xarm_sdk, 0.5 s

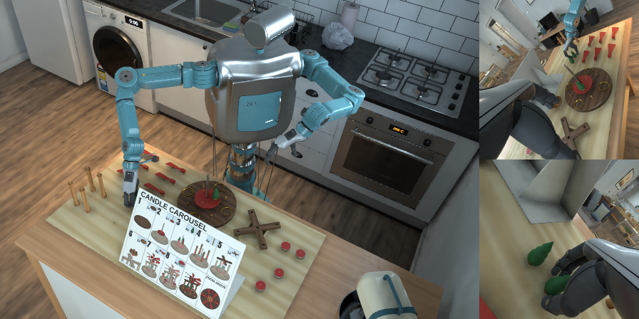R 335 -599 932, 0 0 -100, 90 -44 0, 35, tips 15 22 125, 24 72 126, 7 72 126. L 478 -48 1181, 0 0 -100, -5 100 0, 96, tips 15 12 123, 21 -106 124, 4 -106 125. Base. Camera 1460 -623 2264, -66 27 -70, 31 95 8
right.set_servo_cartesian([334.6, -598.8, 932.0, 179.9, 0.2, 64.1])
right.set_gripper_position(309)
right.move_thumb(14.8, 21.8, 124.6)
right.move_index(23.8, 71.8, 125.8)
right.move_middle(6.6, 71.7, 125.6)
left.set_servo_cartesian([478.0, -48.0, 1181.1, 180.0, -0.3, -177.0])
left.set_gripper_position(850)
left.move_thumb(15.2, 12.0, 123.1)
left.move_index(21.2, -105.7, 124.2)
left.move_middle(4.1, -106.2, 125.3)
base.move(0.0, 0.0, 0.0)

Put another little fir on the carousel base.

right.set_servo_cartesian([334.6, -599.0, 932.5, 179.8, 0.2, 64.1])
right.set_gripper_position(80)
right.move_thumb(14.9, 29.6, 124.6)
right.move_index(23.8, 61.9, 125.9)
right.move_middle(6.6, 63.2, 125.7)
left.set_servo_cartesian([477.8, -47.9, 1181.2, 180.0, -0.2, -177.0])
